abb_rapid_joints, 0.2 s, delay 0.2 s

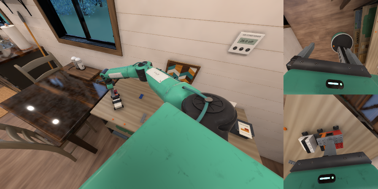R joints 74 27 -98 47 -91 69 -45, 755 -307 120, 0 -1 -100, 92 -39 1, 0. L joints 144 78 -122 129 111 -100 50, 391 374 500, 0 0 -100, 0 -100 0, 110. Torso joints 771. Base. Head -46 49. Camera 110 -55 796, 46 -48 -75, -72 -70 0
T_ROB_R: MoveAbsJ [73.9,26.8,-98.1,47.1,-91.2,68.8,-45.1], vmax, fine, tool0;
T_ROB_R: g_MoveTo 0.0;
T_ROB_L: MoveAbsJ [143.6,78.3,-122.1,129.1,110.7,-99.7,49.8], vmax, fine, tool0;
T_ROB_L: g_MoveTo 110.0;
Set_torso [770.7];
Set_base [0.0,0.0,0.0];
Set_head [-45.9,48.6];

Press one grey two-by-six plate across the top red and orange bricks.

T_ROB_R: MoveAbsJ [73.3,26.2,-98.1,46.1,-91.2,68.3,-45.6], vmax, fine, tool0;
T_ROB_R: g_MoveTo 0.2;
